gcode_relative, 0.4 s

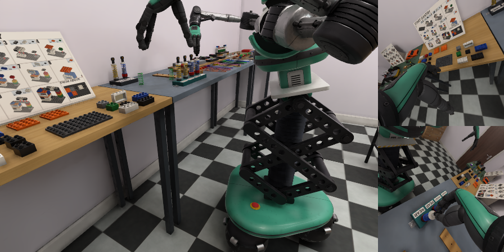R 470 -234 949, 0 0 -100, -18 98 0, 4, tips 15 37 124, 24 56 125, 6 55 126, -10 42 56, -22 42 51. L 362 432 1021, -1 -1 -100, -98 -19 1, 96, tips 15 12 123, 21 -106 124, 4 -106 125, -13 -107 122, -28 -104 102. Base. Camera 139 951 1042, 29 -87 -41, -95 -30 -3

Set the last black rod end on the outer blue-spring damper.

T1 G91 G1 X0.0 Y-0.3 Z0.1 A0.1 B0.0 C1.6 S0.0
